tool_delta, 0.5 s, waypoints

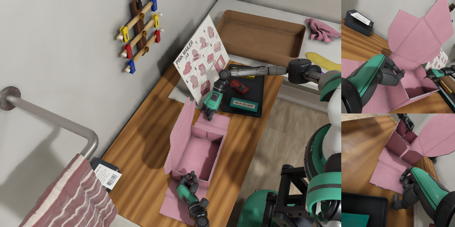R 170 1197 915, -5 100 -7, -52 -8 -85, 28, tips 17 17 106, 16 77 107, 6 44 74, -10 40 66, -21 39 60. L 48 1131 559, 35 24 91, 93 4 -37, 0, tips 29 -48 119, 18 -47 121, 6 -44 72, -9 -41 65, -21 -39 58. Base. Camera 1195, -3 79 62, 100 4 0

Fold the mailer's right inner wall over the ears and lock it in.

R501512505499501500501t499499500i500500500m500500499r500500500l500500499 L485501505499500500506t486517505i497485505m500500499r500500499l500500500 B500500500
